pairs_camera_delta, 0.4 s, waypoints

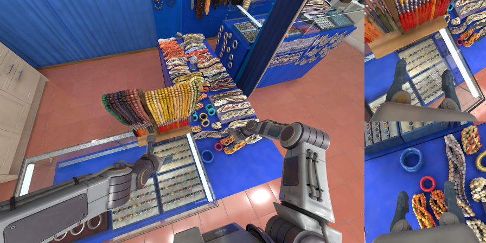R 270 121 740, -56 52 64, -29 -86 43, 72. L -89 137 505, 23 -6 97, 91 37 -19, 72. Base. Head -15 63. Camera 819, 0 -45 -89

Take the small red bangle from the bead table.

R: position x=-6 y=+9 z=+13 rotation rx=+0.0 ry=+0.2 rz=+0.2 grip=-6 | L: position x=+0 y=+0 z=+0 | base forward=+0 left=+0 turn_left=+0.0
